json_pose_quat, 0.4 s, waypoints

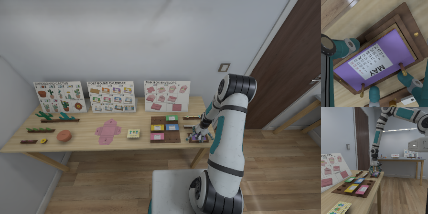R 494 -144 23, 0 -1 -100, 100 -1 0, 77, tips 0 -47 147, 103 -34 137, 27 37 147, -28 38 147, -102 -33 137. Base. Camera 21 184 936, 66 -2 -75, -3 -100 0
{"arm": {"position": [0.494, -0.144, 0.023], "rotation": [0.002, 0.710, 0.704, -0.002], "gripper": 0.077, "thumb": [0.000, -0.047, 0.147], "index": [0.103, -0.034, 0.137], "middle": [0.027, 0.037, 0.147], "ring": [-0.028, 0.038, 0.147], "little": [-0.102, -0.033, 0.137]}, "base": [0.000, 0.000, 0.000]}

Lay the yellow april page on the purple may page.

{"arm": {"position": [0.494, -0.143, 0.038], "gripper": 0.078, "index": [0.112, -0.036, 0.130], "middle": [0.028, 0.037, 0.146], "little": [-0.112, -0.036, 0.130]}}
